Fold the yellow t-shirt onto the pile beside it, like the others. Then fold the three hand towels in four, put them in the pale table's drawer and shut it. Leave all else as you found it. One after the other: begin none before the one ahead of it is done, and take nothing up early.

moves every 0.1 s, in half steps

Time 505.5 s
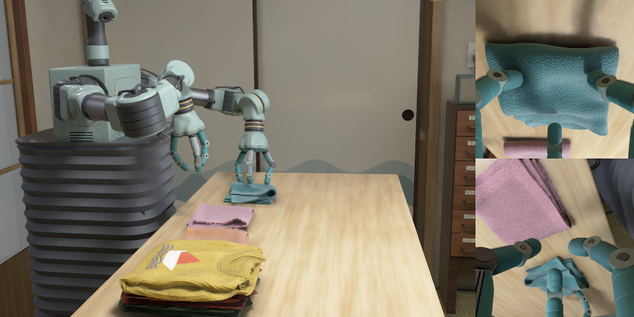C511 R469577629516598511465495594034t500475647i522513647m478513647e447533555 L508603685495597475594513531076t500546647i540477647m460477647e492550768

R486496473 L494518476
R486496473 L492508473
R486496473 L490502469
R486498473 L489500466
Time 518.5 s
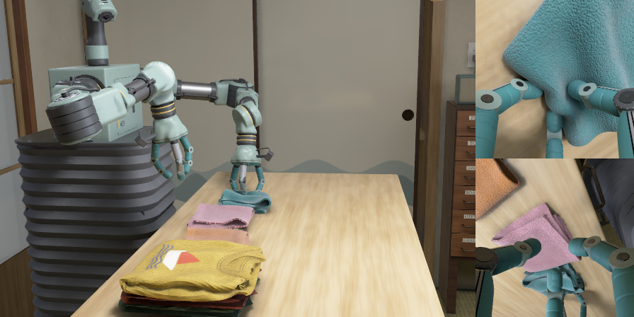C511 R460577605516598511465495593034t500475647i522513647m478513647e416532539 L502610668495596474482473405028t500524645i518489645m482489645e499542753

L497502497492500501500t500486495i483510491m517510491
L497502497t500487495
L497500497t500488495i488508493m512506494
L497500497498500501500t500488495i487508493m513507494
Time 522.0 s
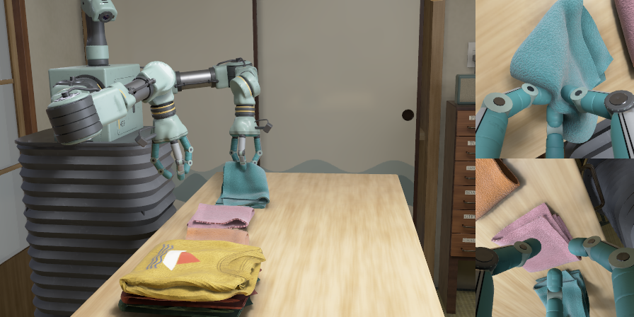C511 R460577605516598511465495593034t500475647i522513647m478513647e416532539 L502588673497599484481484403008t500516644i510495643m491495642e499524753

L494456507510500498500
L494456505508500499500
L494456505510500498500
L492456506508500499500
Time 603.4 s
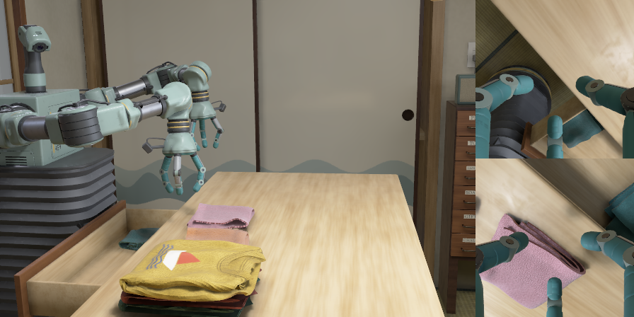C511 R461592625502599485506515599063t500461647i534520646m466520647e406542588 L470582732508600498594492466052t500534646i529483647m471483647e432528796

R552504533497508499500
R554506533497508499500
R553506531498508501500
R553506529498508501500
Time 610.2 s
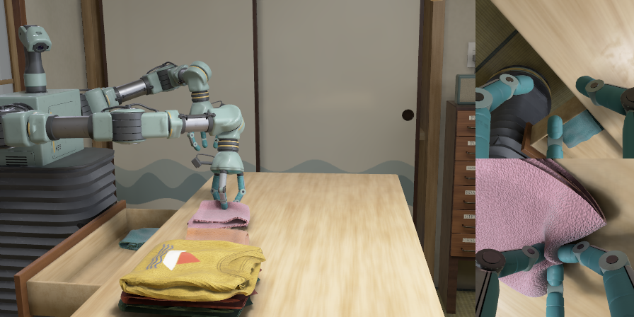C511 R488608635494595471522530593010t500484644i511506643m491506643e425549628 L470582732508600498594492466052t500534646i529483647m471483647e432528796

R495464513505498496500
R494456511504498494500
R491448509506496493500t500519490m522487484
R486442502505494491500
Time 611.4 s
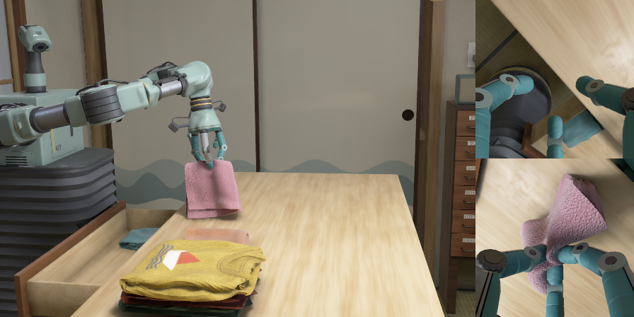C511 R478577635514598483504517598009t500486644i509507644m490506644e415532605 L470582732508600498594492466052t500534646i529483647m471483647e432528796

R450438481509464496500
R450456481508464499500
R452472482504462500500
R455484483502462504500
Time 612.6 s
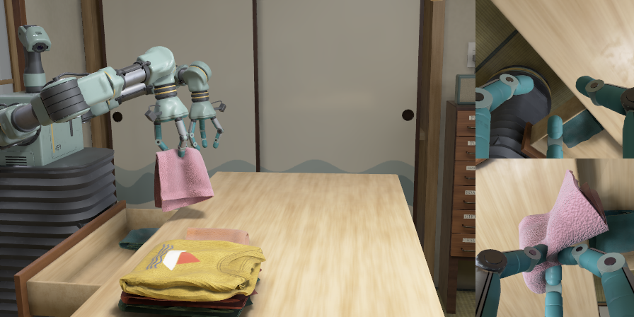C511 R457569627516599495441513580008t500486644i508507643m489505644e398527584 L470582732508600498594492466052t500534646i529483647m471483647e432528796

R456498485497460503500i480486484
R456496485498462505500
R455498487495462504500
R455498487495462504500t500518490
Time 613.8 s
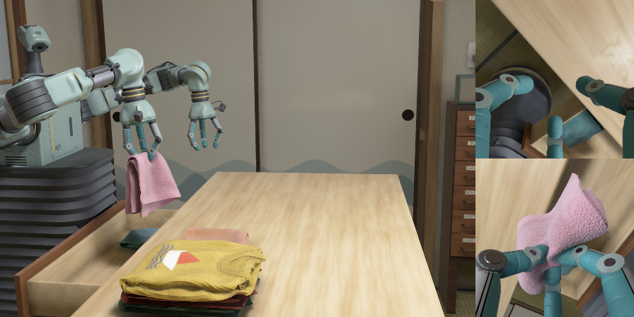C511 R437570622513599498405513530008t500487644i507508643m489504644e383526572 L470582732508600498594492466052t500534646i529483647m471483647e432528796

R472498495497478503500
R476498495496480502500
R480498496498484501500
R484498498498488501500
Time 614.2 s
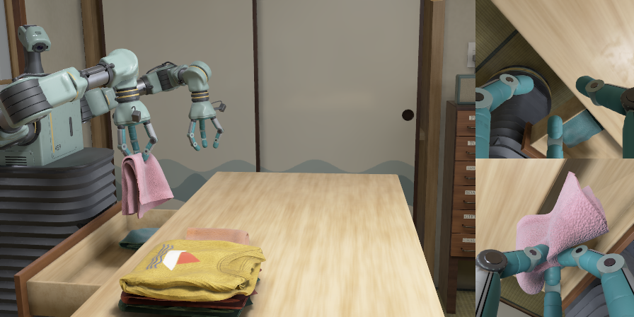C511 R433570621512599498402512517008t500487644i507508643m488504644e381526570 L470582732508600498594492466052t500534646i529483647m471483647e432528796

hold
hold
R496498502500498500500
hold
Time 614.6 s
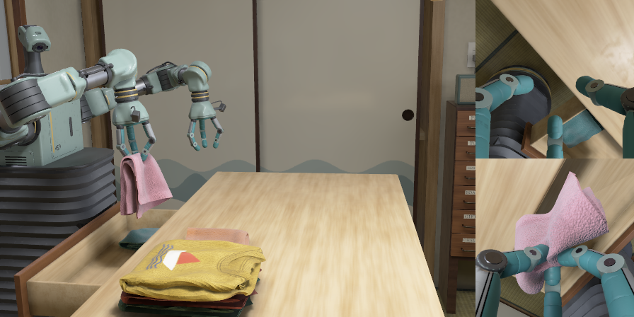C511 R432570621511599498402512515008t500487644i507508643m488504644e380526570 L470582732508600498594492466052t500534646i529483647m471483647e432528796

hold
hold
hold
hold
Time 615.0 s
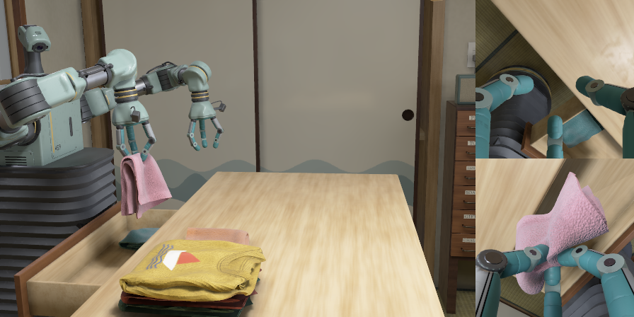C511 R432570621511599498402512515008t500487644i507508643m488504644e380526570 L470582732508600498594492466052t500534646i529483647m471483647e432528796

R501498502
hold
hold
hold
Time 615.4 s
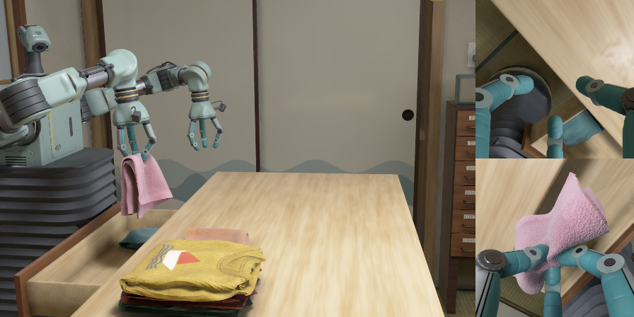C511 R432570621511599498402512515008t500487644i507508643m488504644e380526570 L470582732508600498594492466052t500534646i529483647m471483647e432528796

hold
hold
hold
hold
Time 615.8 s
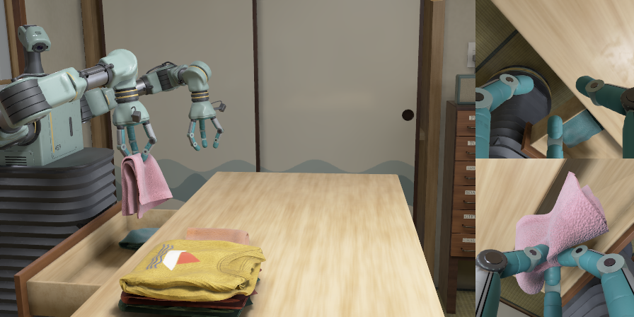C511 R432570621511599498402512515008t500487644i507508643m488504644e380526570 L470582732508600498594492466052t500534646i529483647m471483647e432528796

hold
hold
hold
hold
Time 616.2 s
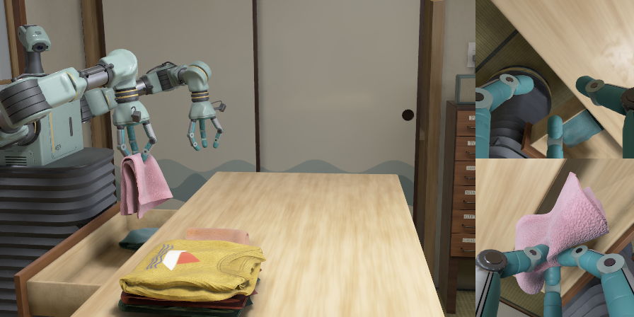C511 R432570621511599498402512515008t500487644i507508643m488504644e380526570 L470582732508600498594492466052t500534646i529483647m471483647e432528796

hold
hold
hold
hold
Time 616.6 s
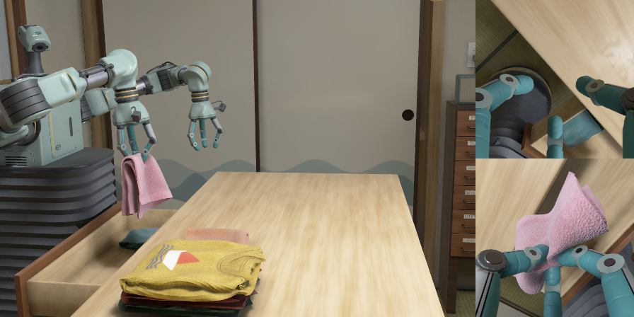C511 R432570621511599498402512515008t500487644i507508643m488504644e380526570 L470582732508600498594492466052t500534646i529483647m471483647e432528796

hold
R495500502
R493504503
R492508506499498498500
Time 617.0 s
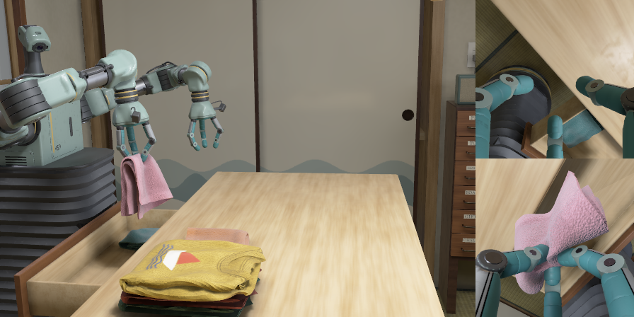C511 R432571621511599498402512515008t500487644i507508643m488504644e380526570 L470582732508600498594492466052t500534646i529483647m471483647e432528796

R490510507
R488514508499496498500
R488516508
R488520508500494500500
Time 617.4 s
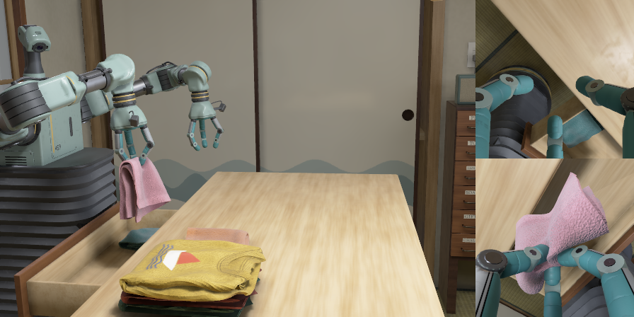C511 R430573622512599498402513513008t500487644i506508643m488504644e380528569 L470582732508600498594492466052t500534646i529483647m471483647e432528796

R492524506
R493530503497494499500
R496536502
R498540501498494496500
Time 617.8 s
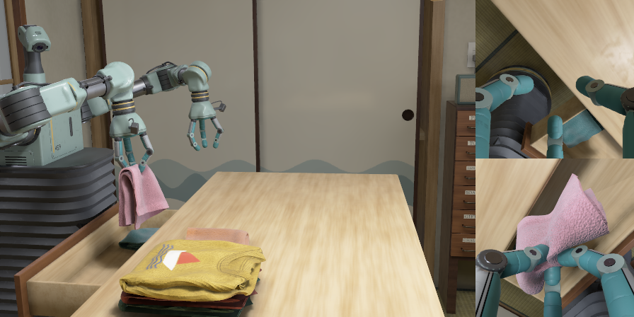C511 R430579623513599497401513511008t500487644i506508643m488504644e380530569 L470582732508600498594492466052t500534646i529483647m471483647e432528796

R498542501
R503542501498496496500
R504542500498496496500
R513540499498498495500
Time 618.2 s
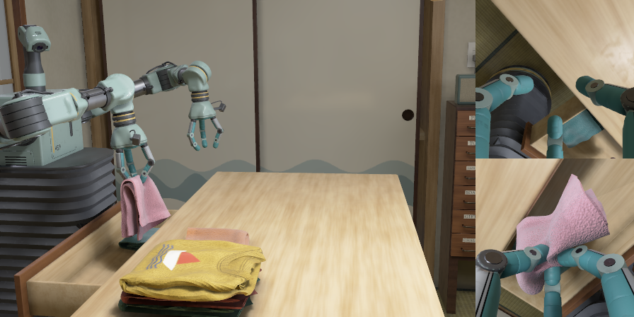C511 R430586622515599497401515508008t500487644i506508643m488504644e381534568 L470582732508600498594492466052t500534646i529483647m471483647e432528796

R518538496
R524538496499500494500
R526538495
R527538497499500494500
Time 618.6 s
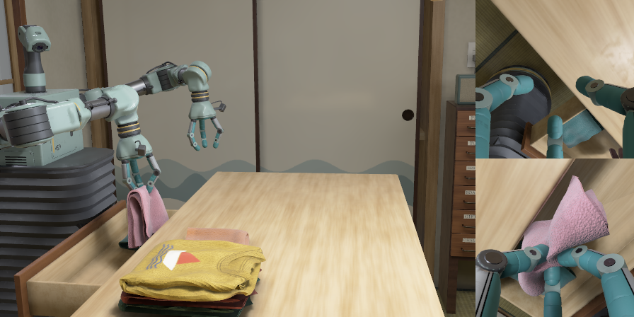C511 R435593622517598497402517508008t500487644i506508643m488504644e382539568 L470582732508600498594492466052t500534646i529483647m471483647e432528796

R526536495499500494500
R527536497499500492500
R526538495499500492500
R524540496499500492500
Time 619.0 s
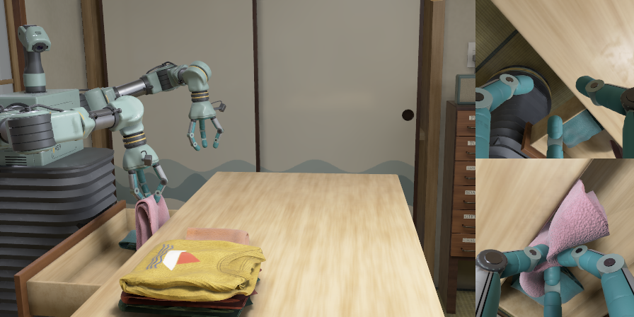C511 R439600621521598496403521508008t500486644i506508643m488503644e383543568 L470582732508600498594492466052t500534646i529483647m471483647e432528796

R521540497499498492500
R511538500
R499536503499500494500
R484536503
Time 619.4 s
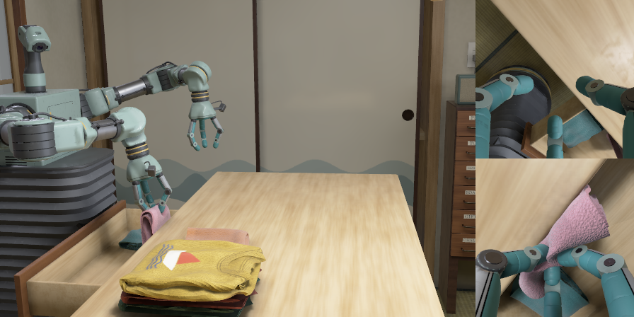C511 R441607620524597495403524508008t500486644i506508643m488503644e384547568 L470582732508600498594492466052t500534646i529483647m471483647e432528796

R474536505500502496500
R468536506
R466534507499502498500
R463534506499502498500
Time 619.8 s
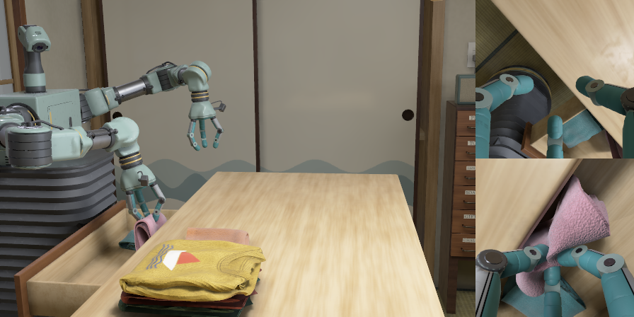C511 R437613621526597495404526509008t500486644i506508643m488503644e382551567 L470582732508600498594492466052t500534646i529483647m471483647e432528796

R466532507
R464532508500502500500
R464530508
R463530506500502500500
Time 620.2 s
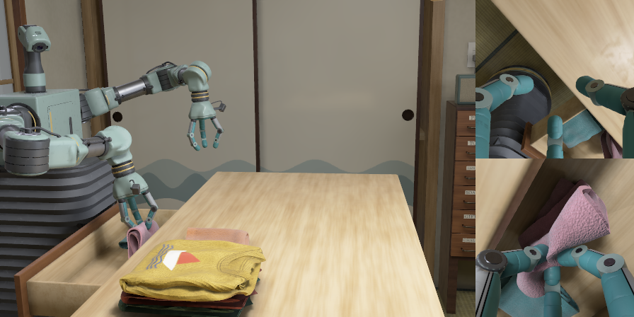C511 R431619622526597495404526510008t500486644i506508643m488503644e380554566 L470582732508600498594492466052t500534646i529483647m471483647e432528796

R463530506502502499500
R464530508
R464532508
R464532508500502500500
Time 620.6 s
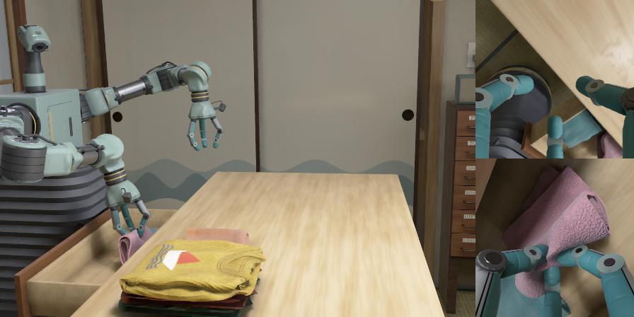C511 R425624623526596495404526511008t500486644i506508643m488503644e378558565 L470582732508600498594492466052t500534646i529483647m471483647e432528796

R466532507
R466530507500502500500
R466530507
R468530506500502500500
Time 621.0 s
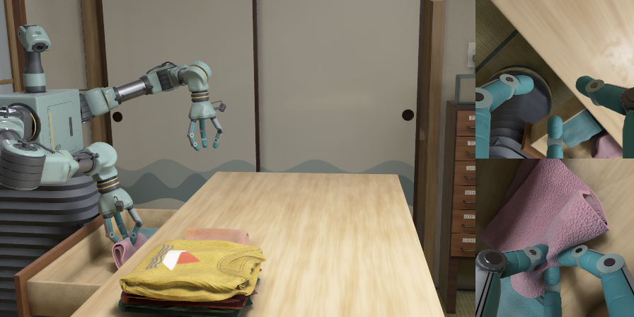C511 R420630624526597495404526512008t500486644i507508643m488503644e376562564 L470582732508600498594492466052t500534646i529483647m471483647e432528796

R469528505
R472526506
R474524505500502500500
R478522505
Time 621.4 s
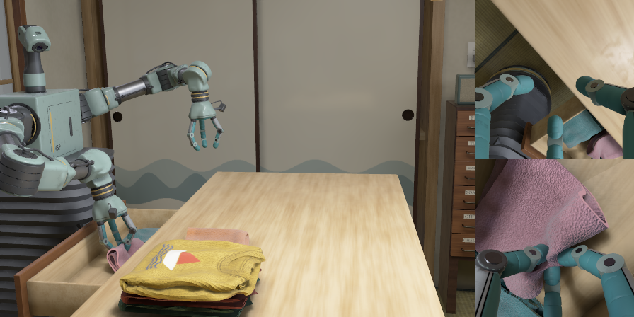C511 R416634625526596495404526513008t500486644i507508643m488503644e375565564 L470582732508600498594492466052t500534646i529483647m471483647e432528796

R480518505
R484514503
R486512502502500499500
R487510501
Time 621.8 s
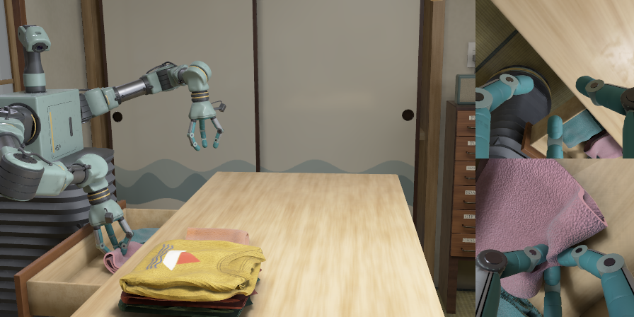C511 R413637626526597495405526514008t500486644i507508643m488503644e374567564 L470582732508600498594492466052t500534646i529483647m471483647e432528796

R490508502
hold
R495502502
hold
hold
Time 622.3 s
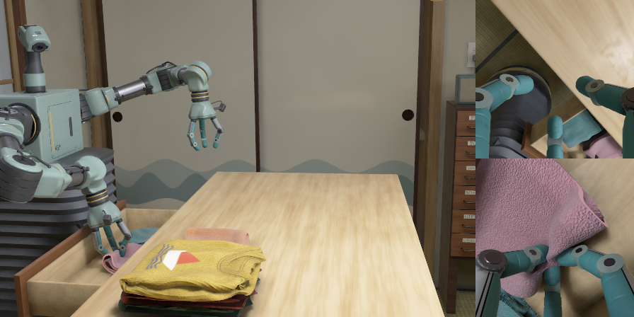C511 R412638626526596495405526514008t500486644i507508643m489503644e373568564 L470582732508600498594492466052t500534646i529483647m471483647e432528796

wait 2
Rt500517490i482486485
Rt500509495i490491492m516494490
R496498502499502503500t500493500i508501500m497505499
Rt500482502i521508503m484512502
R496496502t500480503i523510504m481513503
R496496500501500502500t500485502i518509503m484510503
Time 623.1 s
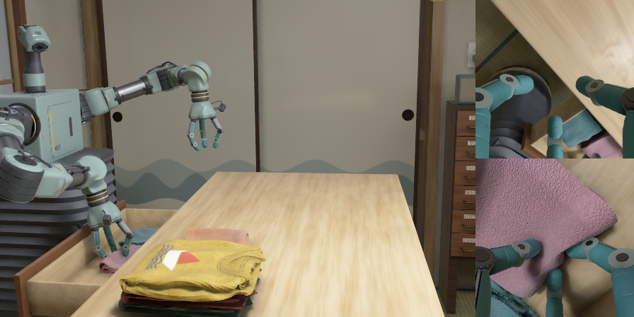C511 R412638626525597495404525515039t500471646i523513646m477513646e374568564 L470582732508600498594492466052t500534646i529483647m471483647e432528796

Rt500495501i507504501m493505501
R494496501501500502500m498501500
R495496502499500503500t500501500
R495496502
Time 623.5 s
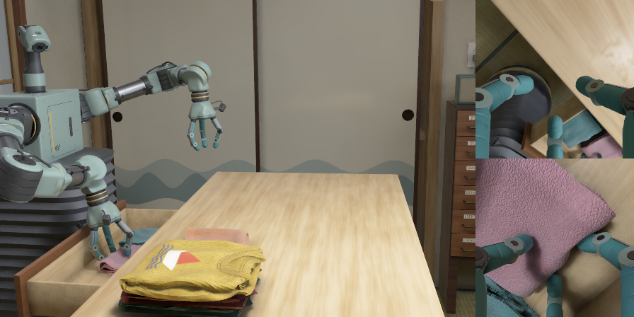C511 R411638626524597495404524515053t500465647i530517647m470517647e374568564 L470582732508600498594492466052t500534646i529483647m471483647e432528796

R495496502500500504500
R494496501
hold
R496496500501500502500
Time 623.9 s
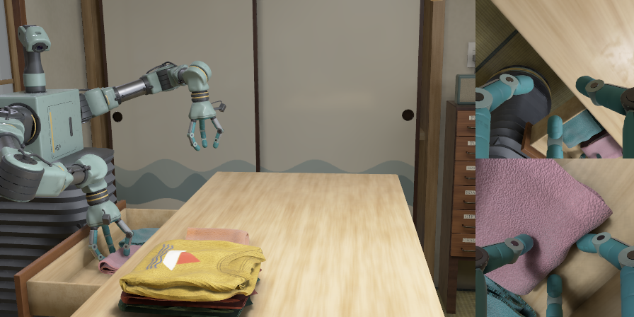C511 R410638626522598495404522515053t500466647i530517647m470517647e374568564 L470582732508600498594492466052t500534646i529483647m471483647e432528796

R494496501
R495496502501500502500
hold
R496496502
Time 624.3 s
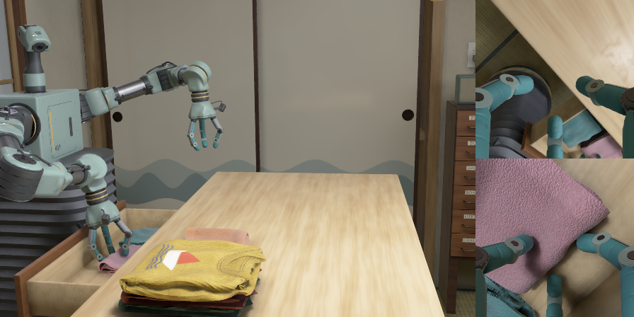C511 R410638626521598496403521515053t500466647i530517647m470517647e374567564 L470582732508600498594492466052t500534646i529483647m471483647e432528796

hold
hold
R498488501501500502500
R500478500
R500460500502500504500
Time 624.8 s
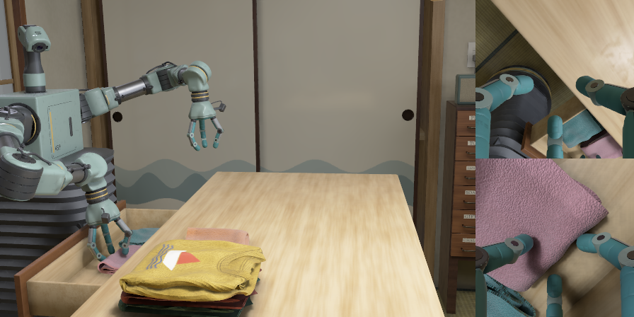C511 R410636626520598496403520515053t500466647i530517647m470517647e374567564 L470582732508600498594492466052t500534646i529483647m471483647e432528796

R502448499500500504500t500497500i502501500m498502500
R502438499502504505500
R501430497502512505500t500498500m498501500
R501430493504524505500
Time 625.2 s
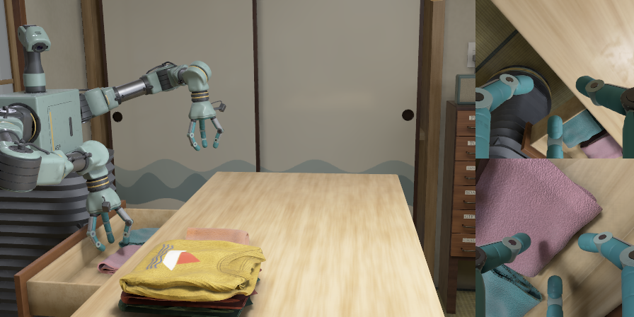C511 R410629626518598497403518516057t500463647i531518647m469518647e374562563 L470582732508600498594492466052t500534646i529483647m471483647e432528796

R500430485506534504500
R501434478507542501500
R499436470507546501500
R498440466507546501500
